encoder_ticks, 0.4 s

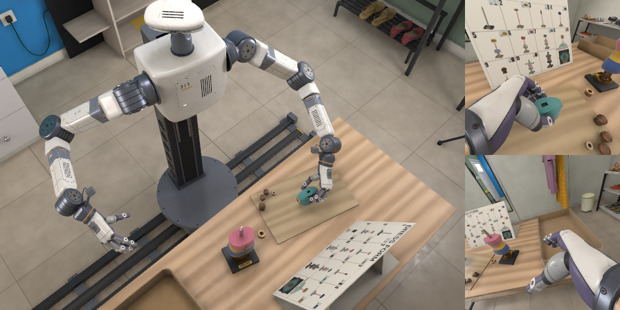R joints -45 48 47 112 106 -52 9, 380 -432 287, 20 74 -64, 97 -26 0, 96, tips 15 -12 123, 21 106 124, 4 106 125, -13 107 122, -28 104 102. L joints 19 48 -35 80 98 -38 -7, 546 251 101, -9 -65 -75, -99 15 -1, 42, tips 16 -12 125, 20 -67 125, 4 -71 126, -12 -72 122, -28 -64 109. Torso joints 761. Base. Camera 1061 -454 1673, -45 29 -84, 55 84 0
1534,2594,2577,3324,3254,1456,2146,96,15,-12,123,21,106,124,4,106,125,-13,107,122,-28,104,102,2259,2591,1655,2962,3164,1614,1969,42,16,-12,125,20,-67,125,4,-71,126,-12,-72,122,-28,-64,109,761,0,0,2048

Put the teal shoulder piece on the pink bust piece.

1534,2594,2578,3324,3254,1456,2146,96,15,-12,123,21,106,124,4,106,125,-13,107,122,-28,104,102,2343,2611,1595,3113,3000,1598,2241,27,16,-46,116,20,-49,119,5,-58,122,-13,-69,120,-28,-63,108,761,0,0,2048
